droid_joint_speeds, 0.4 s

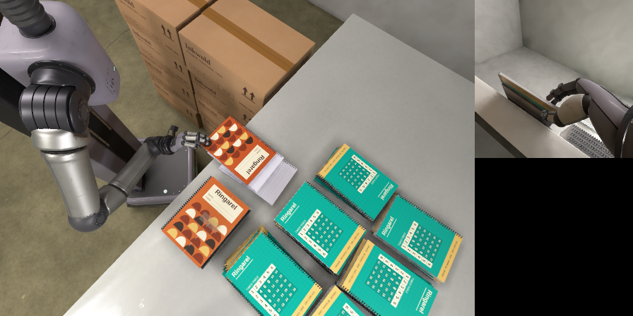R joints -11 47 122 118 -107 87 -67, 355 -138 868, 96 -21 -16, 16 -3 99, 19, tips 12 23 105, 20 55 105, 5 55 105, -8 34 55. Torso joints 756. Camera 416 -447 1575, 5 33 -94, 100 -7 3

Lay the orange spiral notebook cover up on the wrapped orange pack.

[-0.04, -0.01, 0.05, 0.00, -0.01, -0.03, 0.01, 0.78, 0.000, 0.007, 0.000, 0.000, -0.006, -0.001, 0.000, -0.004, 0.000, 0.000, 0.000, 0.000, -0.001]
